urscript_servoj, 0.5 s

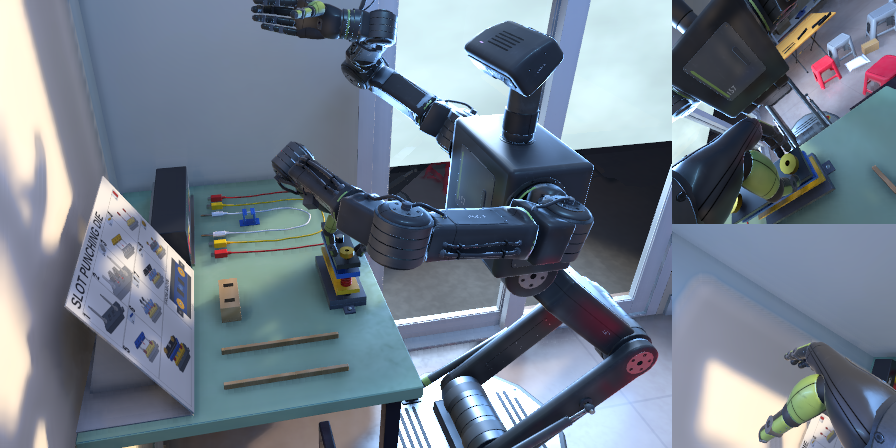R joints 116 53 -61 123 -144 89 -24, 468 -207 564, 85 51 17, 51 -86 2, 96, tips 15 -12 123, 21 106 124, 4 106 125, -13 107 122, -28 104 102. L joints 101 13 -93 82 135 -104 -108, 372 21 135, 1 1 -100, 100 -3 1, 34, tips 16 -20 125, 24 -70 125, 7 -68 126, -10 -42 57, -22 -41 51. Torso joints 305. Camera 608 1001 815, -18 -83 -52, -98 21 0
servoj([2.0191, 0.9165, -1.0572, 2.1382, -2.5108, 1.5469, -0.4181]) # right
rq_move(0) # right
set_thumb([0.015, -0.012, 0.123]) # right
set_index([0.021, 0.106, 0.124]) # right
set_middle([0.004, 0.106, 0.125]) # right
set_ring([-0.013, 0.107, 0.122]) # right
set_little([-0.028, 0.104, 0.102]) # right
servoj([1.7646, 0.2207, -1.6229, 1.4236, 2.3596, -1.8236, -1.8854]) # left
rq_move(163) # left
set_thumb([0.016, -0.020, 0.125]) # left
set_index([0.024, -0.070, 0.125]) # left
set_middle([0.007, -0.068, 0.126]) # left
set_ring([-0.010, -0.042, 0.057]) # left
set_little([-0.022, -0.041, 0.051]) # left
set_torso([0.305])

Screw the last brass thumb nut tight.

servoj([2.0198, 0.9174, -1.0563, 2.1373, -2.5094, 1.5464, -0.4191]) # right
servoj([1.8636, 0.5419, -1.7248, 1.7502, 2.3715, -1.1804, -1.0753]) # left
rq_move(132) # left
set_thumb([0.015, -0.016, 0.125]) # left
set_index([0.024, -0.077, 0.125]) # left
set_middle([0.007, -0.078, 0.125]) # left
set_ring([-0.010, -0.041, 0.065]) # left
set_little([-0.021, -0.039, 0.058]) # left
